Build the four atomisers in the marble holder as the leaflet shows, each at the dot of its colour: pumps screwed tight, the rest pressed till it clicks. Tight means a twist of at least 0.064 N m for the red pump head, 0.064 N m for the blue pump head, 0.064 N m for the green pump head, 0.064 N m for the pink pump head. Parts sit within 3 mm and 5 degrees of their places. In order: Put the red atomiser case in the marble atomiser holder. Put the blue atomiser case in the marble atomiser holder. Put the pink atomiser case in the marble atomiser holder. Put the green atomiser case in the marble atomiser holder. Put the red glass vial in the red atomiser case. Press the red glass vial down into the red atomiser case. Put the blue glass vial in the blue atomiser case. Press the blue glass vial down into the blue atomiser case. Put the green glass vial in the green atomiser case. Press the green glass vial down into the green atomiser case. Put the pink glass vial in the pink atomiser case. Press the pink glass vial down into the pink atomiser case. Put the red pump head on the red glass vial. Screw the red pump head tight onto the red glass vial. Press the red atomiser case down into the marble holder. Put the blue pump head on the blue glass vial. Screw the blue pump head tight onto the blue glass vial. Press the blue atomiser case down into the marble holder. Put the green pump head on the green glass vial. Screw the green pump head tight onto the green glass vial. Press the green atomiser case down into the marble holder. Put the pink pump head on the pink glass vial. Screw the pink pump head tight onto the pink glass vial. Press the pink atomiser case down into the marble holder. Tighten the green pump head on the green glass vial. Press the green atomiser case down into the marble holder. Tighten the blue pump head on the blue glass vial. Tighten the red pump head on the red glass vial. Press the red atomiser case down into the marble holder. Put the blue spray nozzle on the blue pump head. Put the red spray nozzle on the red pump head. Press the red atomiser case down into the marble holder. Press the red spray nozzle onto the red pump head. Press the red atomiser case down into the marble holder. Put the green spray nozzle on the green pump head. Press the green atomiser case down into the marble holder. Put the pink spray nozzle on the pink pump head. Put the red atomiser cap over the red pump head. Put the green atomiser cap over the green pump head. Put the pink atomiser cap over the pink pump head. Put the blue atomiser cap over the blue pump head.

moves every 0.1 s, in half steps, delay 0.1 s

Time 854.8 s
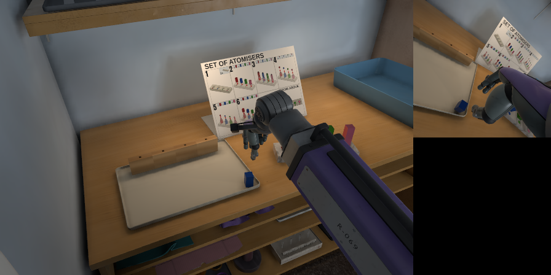C534 R525631421499600500488500599037t515522622i524573623m507573622r491532579l482532570e542588372

R500544500e498546499
R502544501e500546500
R502546499e500548500
R501540498e500542500
R500524500e498528499
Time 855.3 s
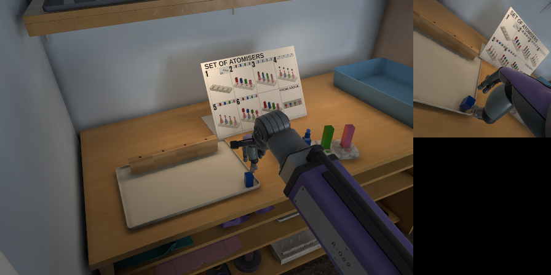C534 R525643421499600500488500599037t515522622i524573623m507573622r491532579l482532570e542600372

hold
hold
hold
hold
hold
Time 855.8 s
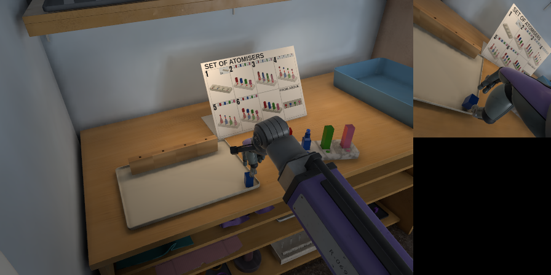C534 R525646421499600500488500599037t515522622i524573623m507573622r491532579l482532570e542603372

R501512498
R499524498501500498500
R499532498
R498530499
R500524500
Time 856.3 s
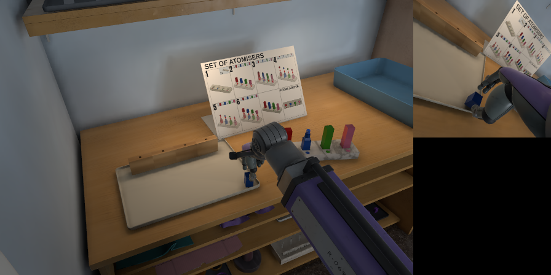C534 R525651421500600500488500599037t515522622i524573623m507573622r491532579l482532570e542606371

R500518500
hold
hold
hold
Rt500502500i500496500m500499501
Rt500505500i500492500m500496501
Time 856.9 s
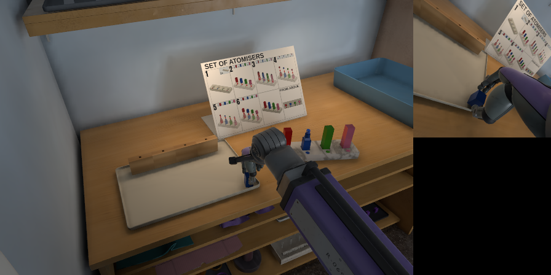C534 R525654421500600500488500599037t515522622i524573623m507573622r491532579l482532570e541609371

Rt500505500m500495500
Rt500505500i500492500m500494500
Rt500504500i500492499m500494500
Rt500504500m500495500
Rt500499500i500499500m500494500
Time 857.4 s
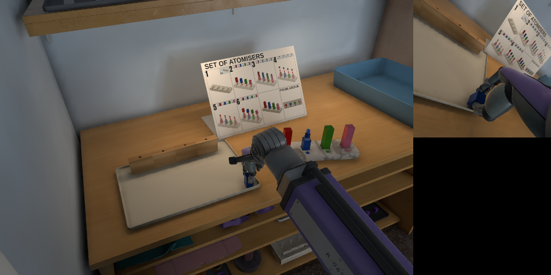C534 R525654421500600500488500599022t515527622i524563623m507565623r491532579l482532570e542609371

Rm500494499
Rt501507498i499497499m499498499
Rt501517495i498492498m499495497r500499496l501500498
Rt502525491i498489497m499492496l501499496
Rt502525491i498487497m499489495r500499496
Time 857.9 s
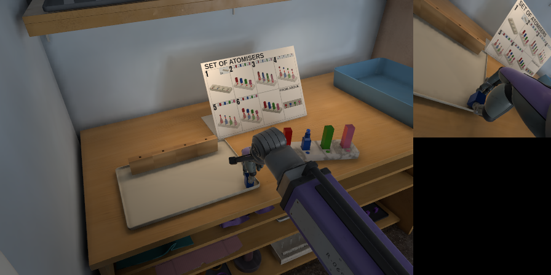C534 R525654421500600500488500599020t515528622i524562623m506563623r491531577l482532569e542609371

Rr500499496l501499496
Rt503523492r500499496l502500496
Rr500499496
Rr500499496l501500496
hold
Rr500499496l500499497
